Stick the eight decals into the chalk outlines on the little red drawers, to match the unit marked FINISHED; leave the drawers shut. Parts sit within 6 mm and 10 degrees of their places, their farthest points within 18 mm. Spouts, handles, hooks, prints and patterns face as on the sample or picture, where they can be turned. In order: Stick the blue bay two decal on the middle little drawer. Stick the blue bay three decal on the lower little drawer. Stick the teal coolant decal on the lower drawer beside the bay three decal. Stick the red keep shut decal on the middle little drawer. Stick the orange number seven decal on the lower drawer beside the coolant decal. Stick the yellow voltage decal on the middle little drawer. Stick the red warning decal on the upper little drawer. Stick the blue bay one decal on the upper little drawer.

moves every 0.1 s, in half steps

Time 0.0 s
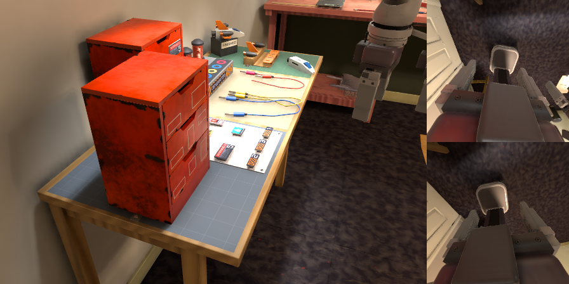C534 R635604446501600500559500581094e658480436 L576582403500600500558500581094e613475370

R502498499 L502498499
B502501503
B507503513
B514506525
B522509537
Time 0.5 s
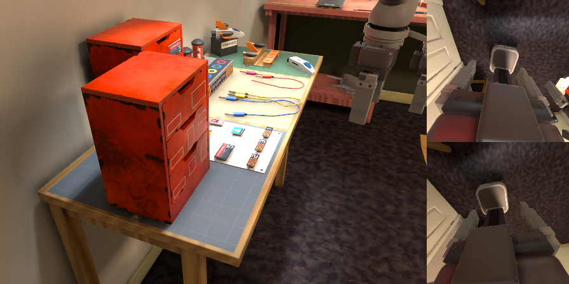C534 R628603444500600500555500584094e652480436 L571582398499600500554500584094e610475368

B528512547
B533515557
B537518565
B540519570
B541520574
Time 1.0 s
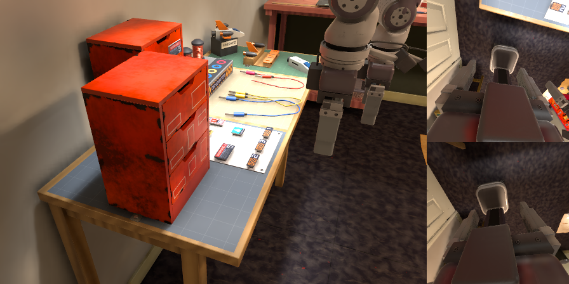C534 R590604432501600500533500594094e618480430 L546582373500600500532500595094e593475355

B542521575
B542521574
B541520572
B538518567
B534516560
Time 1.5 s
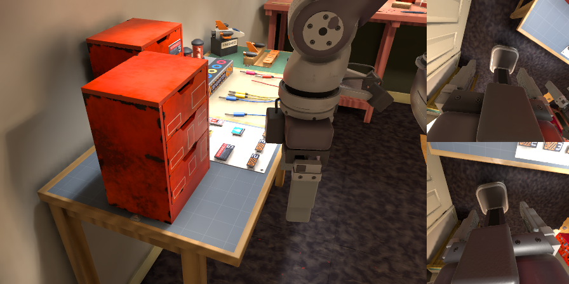C534 R553604406501600500506499600094e580480412 L526582338500600500505500600094e576475333

B529513551
B524510541
B517507530
B510505518
hold
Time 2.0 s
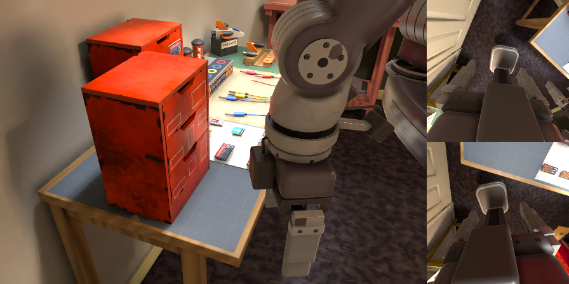C534 R539604392501600501494499600094e563480400 L521582321500600500493500600094e571474320

hold
hold
hold
hold
hold
